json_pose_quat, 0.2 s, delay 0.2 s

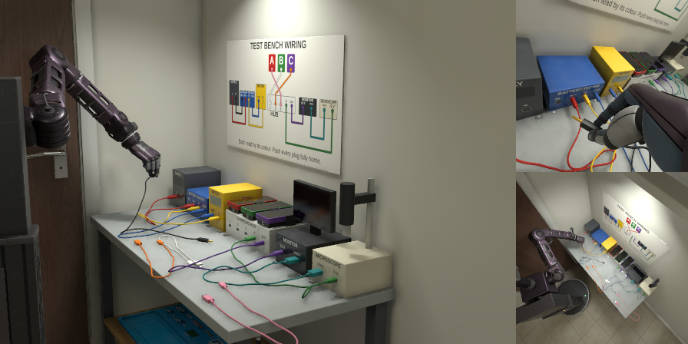R 378 -445 157, 27 -15 -95, -59 -81 -4, 1, tips 13 29 105, 14 47 107, 5 38 53, -8 36 48, -18 35 43. Base. Camera -1525 -299 523, 95 -25 -19, -25 -97 0
{"arm": {"position": [0.378, -0.445, 0.157], "rotation": [0.029, 0.937, -0.311, 0.154], "gripper": 0.001, "thumb": [0.013, 0.029, 0.105], "index": [0.014, 0.047, 0.107], "middle": [0.005, 0.038, 0.053], "ring": [-0.008, 0.036, 0.048], "little": [-0.018, 0.035, 0.043]}, "base": [0.000, 0.000, 0.000]}

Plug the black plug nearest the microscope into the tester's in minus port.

{"arm": {"position": [0.383, -0.453, 0.138], "rotation": [0.045, 0.876, -0.453, 0.156], "gripper": 0.000, "thumb": [0.015, 0.042, 0.101], "index": [0.015, 0.035, 0.103], "middle": [0.005, 0.037, 0.053], "ring": [-0.009, 0.036, 0.047]}}
